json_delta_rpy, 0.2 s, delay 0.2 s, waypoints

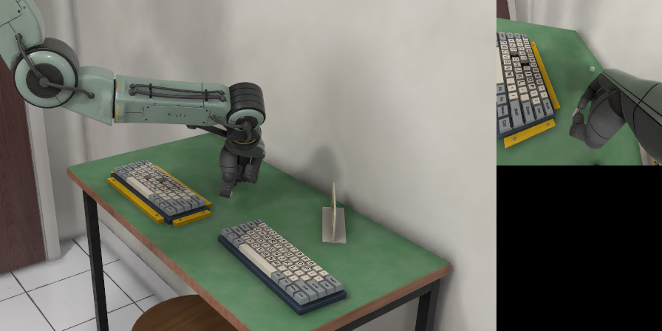R 552 183 41, -18 -3 -98, 29 96 -8, 2, tips 23 40 129, 24 70 131, 8 53 79, -13 50 71. Base. Camera 506 -1043 650, 6 91 -41, 100 -7 1

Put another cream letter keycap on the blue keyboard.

{"arm": {"position": {"x": -19.9, "y": 14.7, "z": 3.7}, "rotation": {"roll": 0.1, "pitch": 0.6, "yaw": 17.4}, "grip": 0.00, "thumb": {"thumb_x": 0.5, "thumb_y": 3.8, "thumb_z": -1.4}, "index": {"index_x": 0.3, "index_y": -3.6, "index_z": -1.8}, "middle": {"middle_x": 0.0, "middle_y": 0.0, "middle_z": -0.1}, "ring": {"ring_x": 0.1, "ring_y": -0.8, "ring_z": 0.6}}, "base": {"forward": 0.3, "left": 0.0, "turn_left": 0.0}}
